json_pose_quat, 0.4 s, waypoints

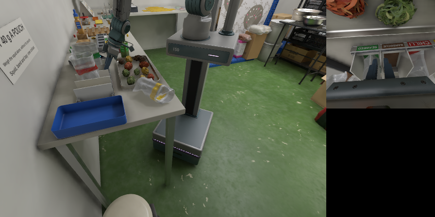R 389 -379 878, 36 -36 -86, 71 71 0, 15. Base. Camera 938 211 1236, -68 -31 -66, -42 91 0
{"arm": {"position": [0.389, -0.379, 0.878], "rotation": [0.241, 0.371, 0.891, -0.100], "gripper": 0.015}, "base": [0.000, 0.000, 0.000]}

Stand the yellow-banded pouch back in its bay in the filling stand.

{"arm": {"position": [0.381, -0.365, 0.904], "rotation": [0.237, 0.371, 0.892, -0.099]}}
